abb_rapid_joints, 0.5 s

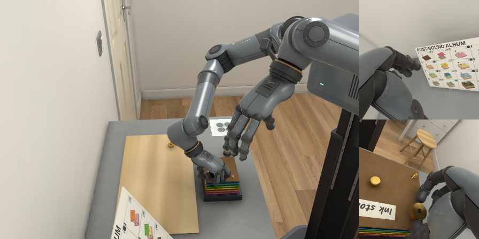R joints 32 58 -47 97 101 -77 -89, 456 -213 936, -1 1 -100, -50 87 1, 16, tips 17 24 108, 26 69 109, 6 44 74, -13 40 66. L joints 98 57 -64 86 -102 85 -129, 605 60 1366, 0 0 -100, -100 0 0, 96, tips 17 13 122, 29 -106 123, 6 -107 125, -18 -107 121. Torso joints 818. Base. Camera 1103 476 1858, -49 -66 -58, -79 61 -3
T_ROB_R: MoveAbsJ [31.6,58.2,-47.4,97.5,101.3,-77.2,-88.7], vmax, fine, tool0;
T_ROB_R: g_MoveTo 15.6;
T_ROB_R: Set_thumb [17.2,24.1,107.8];
T_ROB_R: Set_index [26.0,68.9,109.0];
T_ROB_R: Set_middle [5.6,43.6,74.2];
T_ROB_R: Set_ring [-13.1,40.1,65.9];
T_ROB_L: MoveAbsJ [98.4,57.0,-64.4,86.1,-102.5,84.7,-129.2], vmax, fine, tool0;
T_ROB_L: g_MoveTo 96.0;
T_ROB_L: Set_thumb [16.9,12.6,122.0];
T_ROB_L: Set_index [29.1,-106.0,123.5];
T_ROB_L: Set_middle [5.6,-106.9,124.6];
T_ROB_L: Set_ring [-18.0,-107.0,121.0];
Set_torso [817.8];
Set_base [0.0,0.0,0.0];

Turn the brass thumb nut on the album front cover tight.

T_ROB_R: MoveAbsJ [31.9,58.0,-47.7,97.3,101.1,-77.9,-88.8], vmax, fine, tool0;
T_ROB_R: g_MoveTo 15.8;
T_ROB_R: Set_thumb [16.5,23.7,107.8];
T_ROB_R: Set_index [25.6,69.3,108.9];
T_ROB_R: Set_middle [5.6,43.4,73.6];
T_ROB_R: Set_ring [-13.3,40.0,65.9];
T_ROB_L: MoveAbsJ [98.4,57.1,-64.3,86.1,-102.4,84.7,-129.3], vmax, fine, tool0;
Set_base [0.0,-0.1,0.0];
